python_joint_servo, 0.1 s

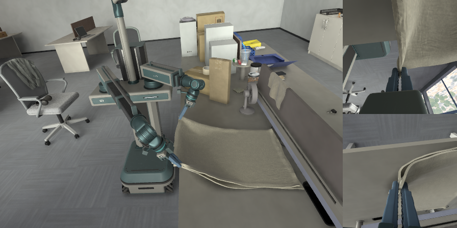R joints -30 220 215 29 -82 -53, 751 361 137, -11 48 -87, -97 12 19, 5. L joints 48 10 11 24 -109 47, 351 364 138, 7 -49 -87, 100 3 6, 5. Torso joints 606. Camera 1442 432 848, -84 -10 -53, -5 99 -10
right.servo_j([-0.518, 0.220, 0.215, 0.501, -1.427, -0.918])
right.gripper.move(0.005)
left.servo_j([0.830, 0.010, 0.011, 0.417, -1.894, 0.818])
left.gripper.move(0.005)
torso.move(0.606)

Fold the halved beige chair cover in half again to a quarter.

right.servo_j([-0.521, 0.219, 0.215, 0.496, -1.422, -0.902])
right.gripper.move(0.000)
left.servo_j([0.830, 0.009, 0.010, 0.409, -1.893, 0.833])
left.gripper.move(0.000)
